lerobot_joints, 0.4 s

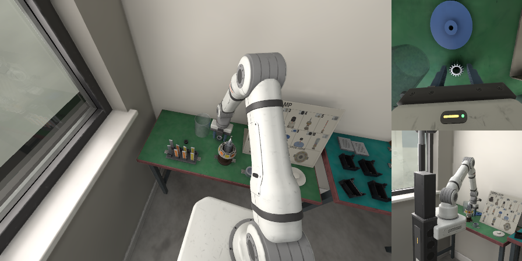R joints -22 52 103 1 25 25, 548 202 771, 0 0 -100, -5 -100 0, 50. Torso joints 524. Base. Camera -6 172 1547, 58 18 -80, 30 -95 0
{"j1.pos": -22.4, "j2.pos": 51.6, "j3.pos": 103.4, "j4.pos": 0.5, "j5.pos": 25.0, "j6.pos": 24.7, "grip.pos": 45, "t1.pos": 523.9, "forward.pos": 0.0, "left.pos": 0.0, "turn_left.pos": 0.0}

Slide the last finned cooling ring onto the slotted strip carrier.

{"j1.pos": -22.4, "j2.pos": 51.5, "j3.pos": 103.3, "j4.pos": 0.5, "j5.pos": 25.1, "j6.pos": 24.7, "grip.pos": 0, "t1.pos": 523.9, "forward.pos": 0.0, "left.pos": 0.0, "turn_left.pos": 0.0}
